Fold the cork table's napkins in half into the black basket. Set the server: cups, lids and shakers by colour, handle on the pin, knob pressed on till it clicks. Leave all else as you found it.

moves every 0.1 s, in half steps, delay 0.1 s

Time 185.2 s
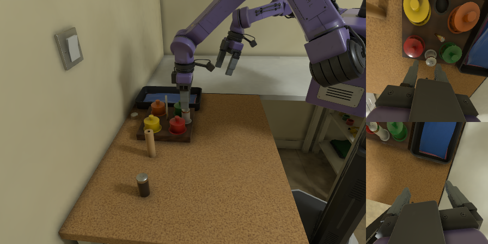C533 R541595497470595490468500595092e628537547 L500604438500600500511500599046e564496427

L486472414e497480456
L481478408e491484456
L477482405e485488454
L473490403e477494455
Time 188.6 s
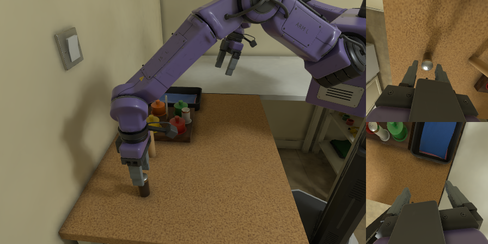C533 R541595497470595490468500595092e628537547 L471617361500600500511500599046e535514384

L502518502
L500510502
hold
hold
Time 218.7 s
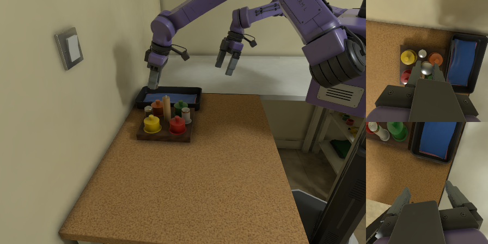C533 R541595497470595490468500595092e628537547 L471591451472596505518500598031e560501430

L541506481
L536508483
L528506487
L520504491
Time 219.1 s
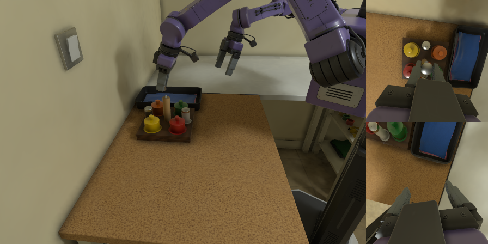C533 R541595497470595490468500595092e628537547 L479592447473596505518500598031e566497430

hold
hold
hold
hold
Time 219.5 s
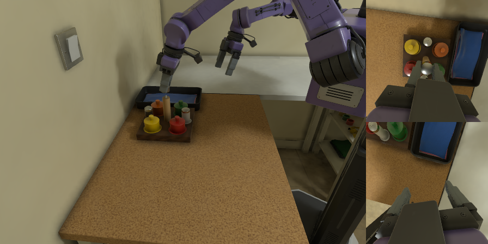C533 R541595497470595490468500595092e628537547 L481592446473596505518500598031e567496430

L500502500
L500506500
L502512498
L502516498
L502518498
L502516500
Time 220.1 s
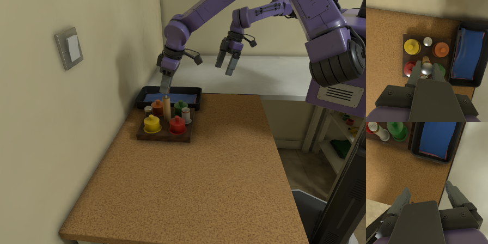C533 R541595497470595490468500595092e628537547 L481594446473596505518500598031e566497430

L500514500
L500512500
L500512500
L500510500
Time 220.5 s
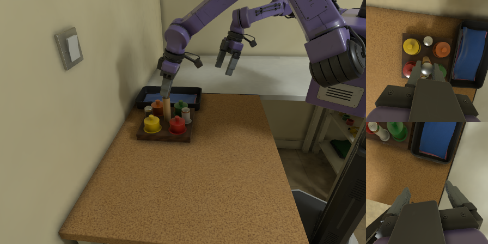C533 R541595497470595490468500595092e628537547 L481596446473596505518500598031e565497430

L500510500
hold
L500504500
hold
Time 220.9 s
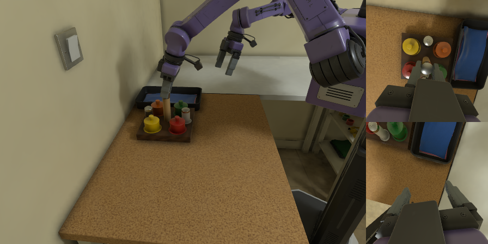C533 R541595497470595490468500595092e628537547 L481598446473596505518500598031e564498430

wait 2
L500502500
hold
L500504500
L500506500
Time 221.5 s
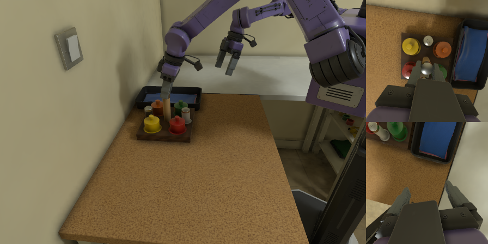C533 R541595497470595490468500595092e628537547 L481599446473596505518500598031e564498430

L500508500
L500512500
L500514500
L500518500
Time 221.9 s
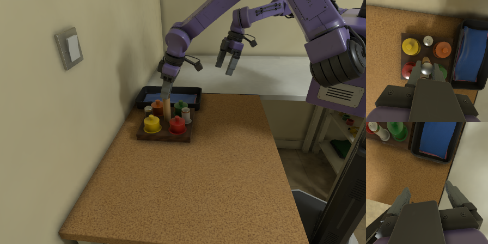C533 R541595497470595490468500595092e628537547 L481599446472596505518500598031e564498430

L498520500
L498522500
L498524500
L498526500
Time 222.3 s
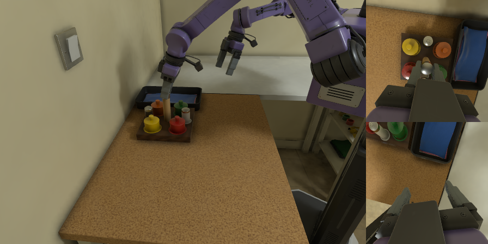C533 R542595497470595490468500595092e628537547 L481599446471596505518500598031e564498430

R494502500500500498500
hold
hold
hold
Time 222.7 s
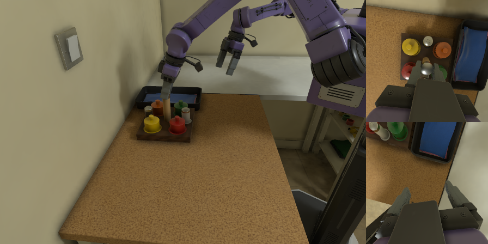C533 R542595497470595490468500595092e628537547 L481599446471596505518500598031e563499430

L498524500
hold
L498526500
L498528500
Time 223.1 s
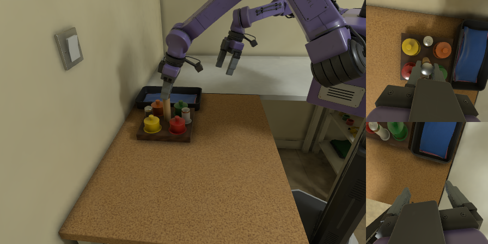C533 R542595497470595490468500595092e628537547 L481599446471596505518500598031e563499430

L498530500
L498532500
hold
L498528500
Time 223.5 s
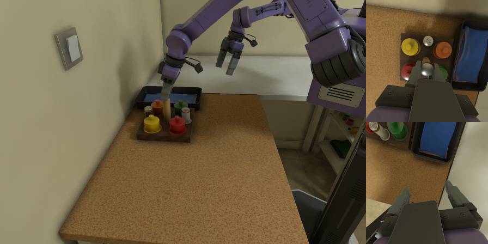C533 R542595497470595490468500595092e628537547 L481600446471596505518500598031e563499431

hold
hold
hold
L498522500
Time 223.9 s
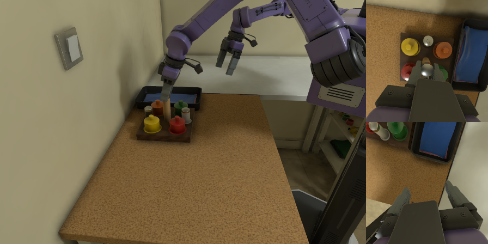C533 R542595497470595490468500595092e628537547 L481601446471596505518500598031e563499431

L498518500
L498514500
L500510498
L500506498
L502502500
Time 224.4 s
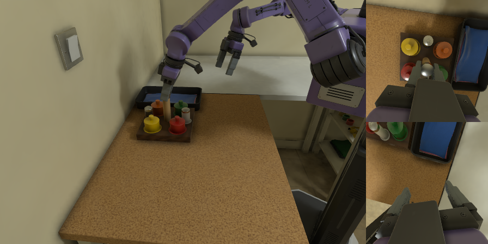C533 R541595497471595490468500595092e628537547 L481601446472596505518500598030e563499431

L502500500
R500500500 L502496500
hold
L500494500
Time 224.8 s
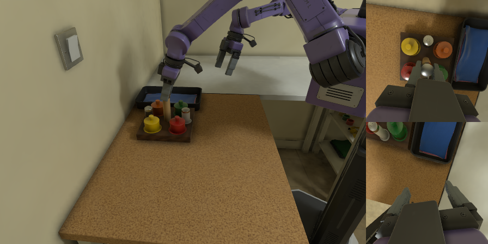C533 R541595497471595490468500595092e628537547 L481601446473596505518500598030e563499431

L500494500
L500494500
hold
hold
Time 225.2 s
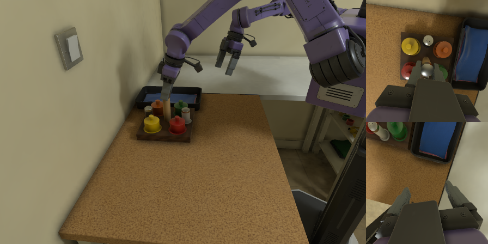C533 R541595497471595490468500595092e628537547 L481600446473596505518500598030e564498430

hold
L500498500
L500494500
L500488500
L500486500
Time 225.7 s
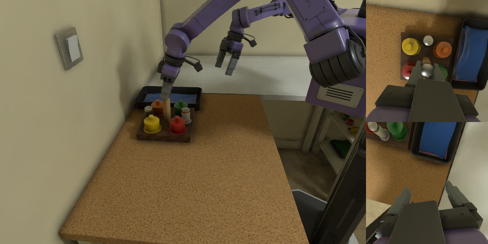C533 R541595497471595490468500595092e628537547 L481599446473596505518500598030e564498430

L502488500
hold
L502500500
L500508500
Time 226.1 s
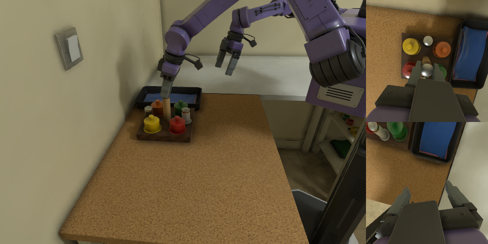C533 R541595497471595490468500595092e628537547 L481597446473596505518500598030e565498430

L500512500
L500514500
L500512500
L500512500
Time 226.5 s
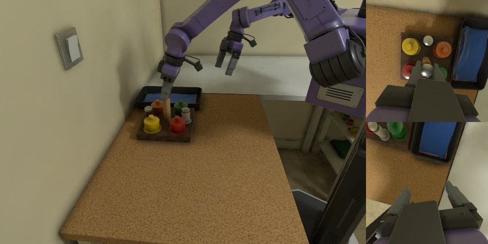C533 R541595497471595490468500595092e628537547 L481599446473596505518500598030e564498430

L500510500
L500508500
hold
hold
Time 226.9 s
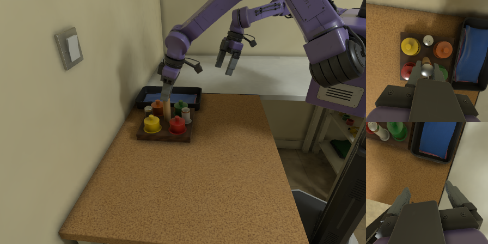C533 R541595497471595490468500595092e628537547 L481601446472596505518500598030e563499430

hold
L500500500500500500518
hold
L500498500
L500496500
L500492500500498496500
L502486500500498494500
L502478500498498490500
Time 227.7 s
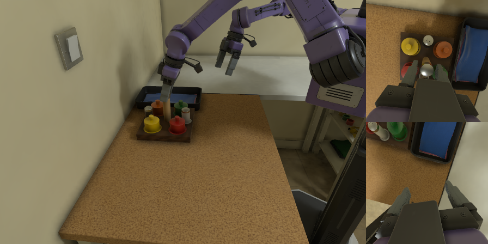C533 R541595497471595490468500595092e628537547 L481600446473596505518500598048e563499430

L502474498498496486495
L500474500495496480500
L500478500495494474490
L502484502495492468500
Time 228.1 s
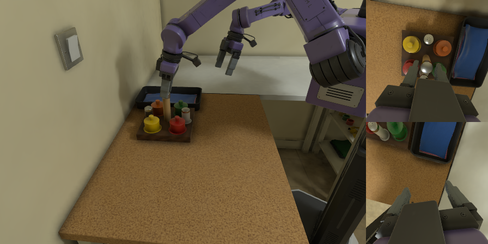C533 R541595497471595490468500595092e628537547 L481596446482598503516500599036e561499429

L502490502495490466500
L502494500497492474500
hold
hold
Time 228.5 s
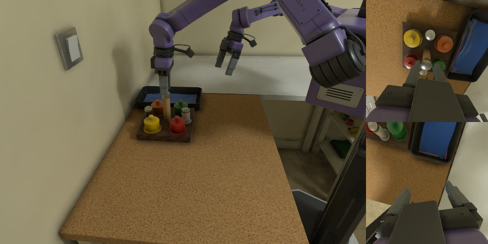C533 R541595497471595490468500595092e628537547 L482594446499600500511500599037e556502428

L502500500500500498464
hold
hold
hold
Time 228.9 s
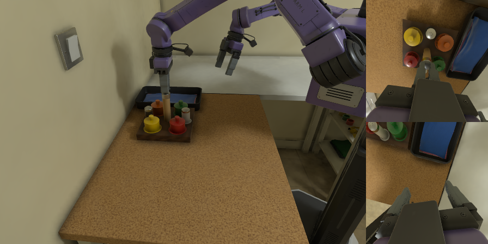C533 R541595497471595490468500595092e628537547 L482594446500600500511500599000e555503428

hold
L500504500
L500508500
L500512500
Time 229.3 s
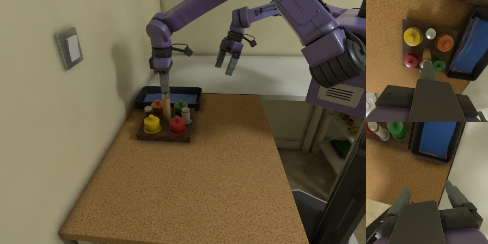C533 R541595497471595490468500595092e628537547 L482595446500600500511500599000e555503428

L500512500
L500516500
L500518500
L500520500
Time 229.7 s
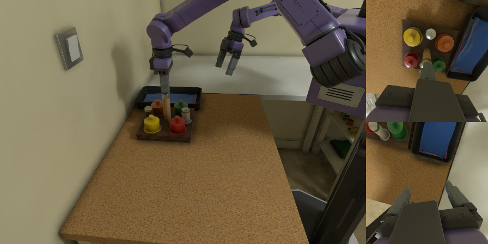C533 R542595497471595490468500595092e628537547 L482595446499600500511500599000e555503428

L500522500
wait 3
L500524500
L500526500
L500530500
L500532500
L500534500e496512512
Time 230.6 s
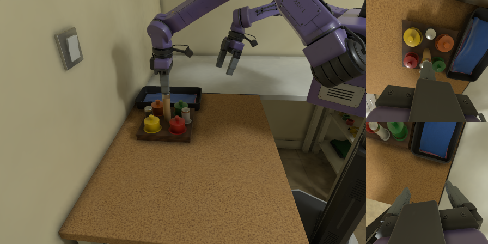C533 R542595497470595490468500595092e628537547 L482595446499600500511500599000e554503428

L500538500
hold
L500538500
hold
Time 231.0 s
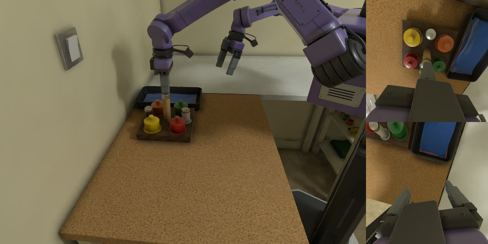C533 R542595497470595490468500595092e628537547 L482595446499600500511500599000e555504429

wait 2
L500542500
L500544500
L500546500
L500548500
L500550500
L500552500
hold
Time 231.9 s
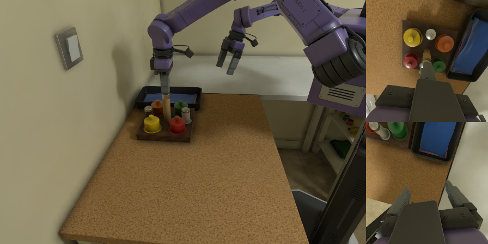C533 R542595497470595490468500595092e628537547 L482595446498600500511500599000e555504429

L500554500
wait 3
L500544500
L500534500
L500522500
L500508500
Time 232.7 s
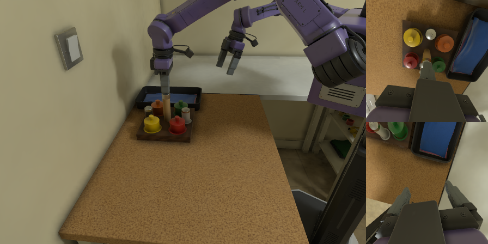C533 R542595497470595490468500595092e628537547 L482595446499600500511500599000e555504429

L500498500
L500490500
L500488500
L502488500500500502540
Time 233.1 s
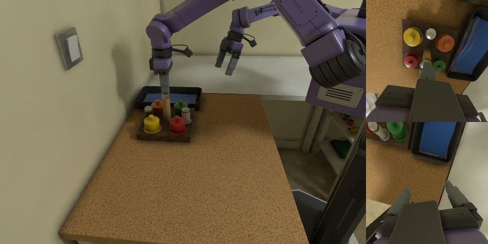C533 R541595497471595490468500595092e628537547 L482595446500600500511500599000e555503428

L502492500500500502540
L500498500500500500540
L500500500500500500511
L500504500
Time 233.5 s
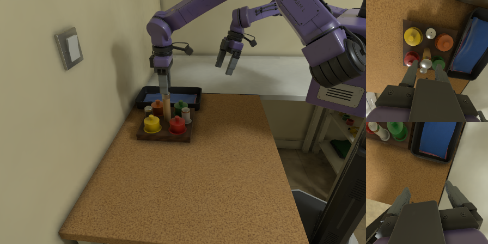C533 R541595497471595490468500595092e628537547 L482593446500600500511500599048e556503428

L500508500
L500512500
L500520500
L500526500
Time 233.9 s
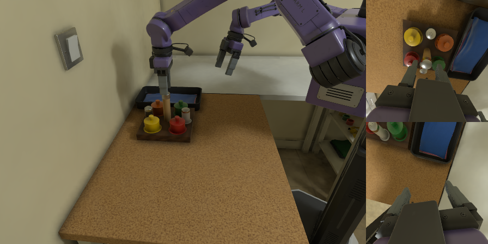C533 R541595497471595490468500595092e628537547 L482594446500600500511500599048e556503429

L500528500
L500526500
L500522500
L502516500
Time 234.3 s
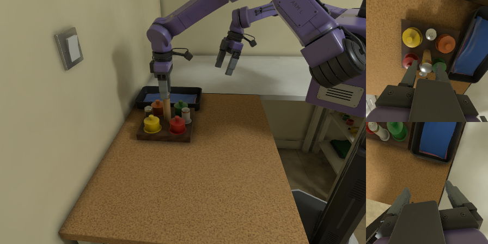C533 R541595497471595490468500595092e628537547 L482599446500600500511500599048e554505429

hold
hold
hold
hold
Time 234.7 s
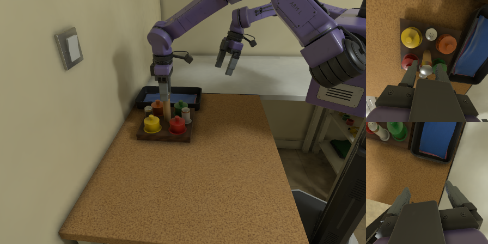C533 R541595497471595490468500595092e628537547 L482600446500600500511500599048e554505429

L500500500500500500497
hold
L500500500500500500497
hold
L500500500500500500497
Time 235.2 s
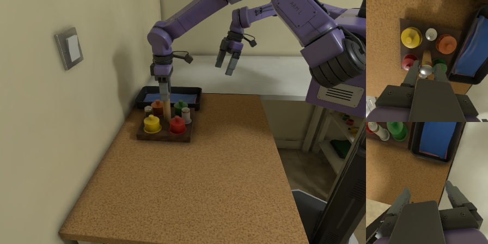C533 R541595497471595490468500595092e628537547 L482600446500600500511500599042e554505429

hold
L500500500500500500497
hold
L500500500500500500497
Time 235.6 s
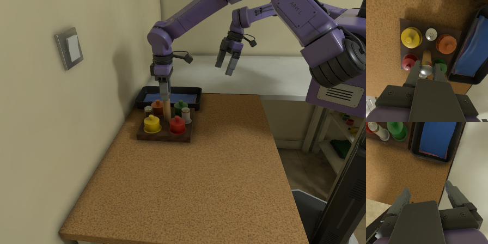C533 R541595497471595490468500595092e628537547 L482600446500600500511500599036e554505429

hold
L500500502500500500497
hold
L500500502500500500497
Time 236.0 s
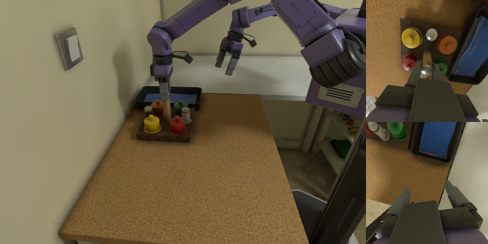C533 R541595497471595490468500595092e628537547 L482600446500600500511500599031e554505429

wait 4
L500498502
L500494502
L500492502
L500490502
L500488502
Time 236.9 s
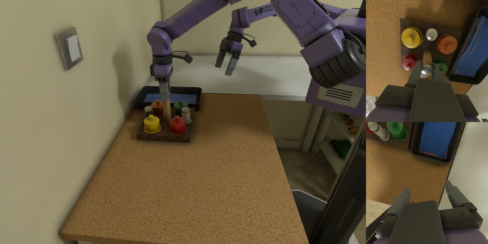C533 R541595497471595490468500595092e628537547 L482600446500600500511500599031e554505429

L500486502
hold
L500486502
hold
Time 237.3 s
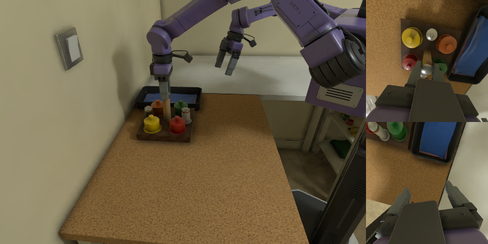C533 R541595497471595490468500595092e628537547 L482599446500600500511500599031e554505429

hold
hold
L502494502
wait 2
L502498502500500500523
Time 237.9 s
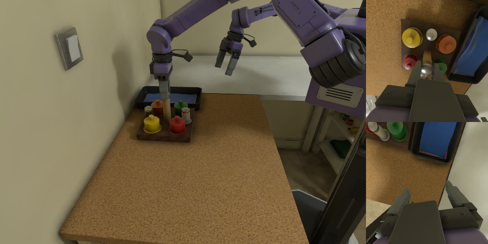C533 R541595497471595490468500595092e628537547 L481599446500600500511500599031e554504429

hold
hold
L502500500
L500496498
